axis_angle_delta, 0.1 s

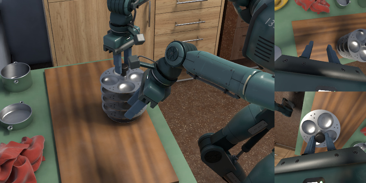R 540 14 970, 0 0 -100, 71 70 0, 30. L 528 212 970, 56 -11 -82, -21 -98 -1, 44. Base. Camera 581 986 1611, -7 -79 -60, -100 9 0

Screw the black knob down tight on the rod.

right position: 0.0 0.1 -0.1; rotation: 0.00 0.00 -1.00 30.0; gripper: 0.0
left position: 0.0 0.0 0.0
base: 0.0 0.0 0.0
